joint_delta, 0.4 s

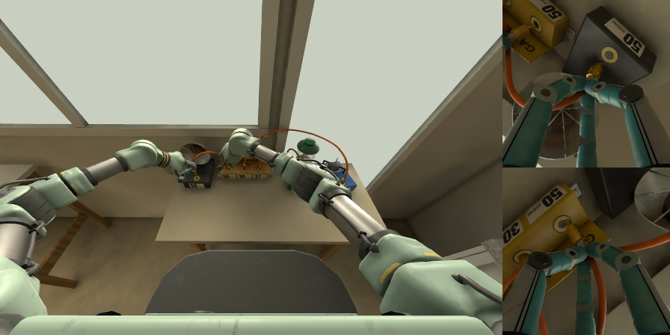R joints 63 -3 -69 54 62 -67 44, 676 115 950, 47 33 -82, 73 38 57, 2, tips 0 -8 145, 10 2 148, -9 2 148. L joints 62 52 -77 89 86 -52 21, 615 277 952, 47 -33 -82, -73 38 -57, 1, tips 0 6 145, 9 -3 147, -10 -3 147. Torso joints 490. Base. Head 0 48. Camera 107 3 1524, 67 0 -75, 0 -100 0

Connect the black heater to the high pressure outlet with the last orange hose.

R479515465576386488581498t500502499i488497494m512497494 L504504494515496483520507t500489494i477511485m521510486 B500500500
